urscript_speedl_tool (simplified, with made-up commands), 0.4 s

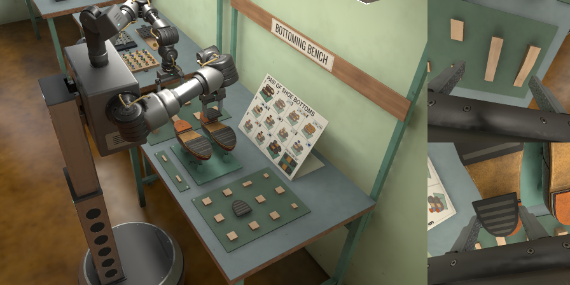R -4 1129 1506, 0 100 0, -87 0 -50, 65. L -206 1123 1665, 0 100 0, -87 0 -49, 108. Base. Camera 1315, 0 66 75, 100 0 0

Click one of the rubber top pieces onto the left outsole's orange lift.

right: speedl(in_tool([-0.057, 0.016, 0.043, 0.00, 0.00, 0.00]), a=5)
right: rq_move(115)
left: speedl(in_tool([0.000, 0.000, 0.000, 0.00, 0.00, 0.00]), a=5)
left: rq_move(5)
set_base([0.000, 0.000, 0.000])
